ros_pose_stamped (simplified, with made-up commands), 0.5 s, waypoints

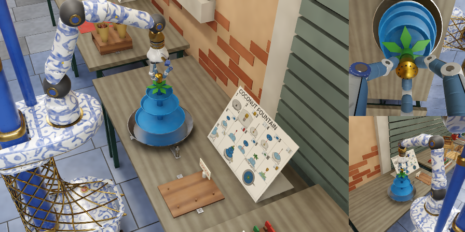R 483 -65 1065, 1 0 -100, -90 44 -1, 29, tips 0 -22 146, 20 11 146, -20 12 146. Base. Camera -23 -1359 2046, 31 69 -66, 91 -41 0
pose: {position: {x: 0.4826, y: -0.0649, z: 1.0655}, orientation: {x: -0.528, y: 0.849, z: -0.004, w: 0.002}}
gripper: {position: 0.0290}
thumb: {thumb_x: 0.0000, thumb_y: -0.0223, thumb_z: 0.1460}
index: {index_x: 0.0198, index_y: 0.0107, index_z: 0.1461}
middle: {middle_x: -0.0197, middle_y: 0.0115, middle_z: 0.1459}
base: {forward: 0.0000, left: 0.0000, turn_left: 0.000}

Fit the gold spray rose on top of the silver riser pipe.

pose: {position: {x: 0.4827, y: -0.0649, z: 1.0652}, orientation: {x: -0.307, y: 0.952, z: -0.004, w: 0.001}}
gripper: {position: 0.0141}
thumb: {thumb_x: 0.0000, thumb_y: -0.0056, thumb_z: 0.1384}
index: {index_x: -0.0006, index_y: -0.0020, index_z: 0.1350}
middle: {middle_x: 0.0009, middle_y: -0.0007, middle_z: 0.1349}
base: {forward: 0.0000, left: 0.0001, turn_left: 0.000}
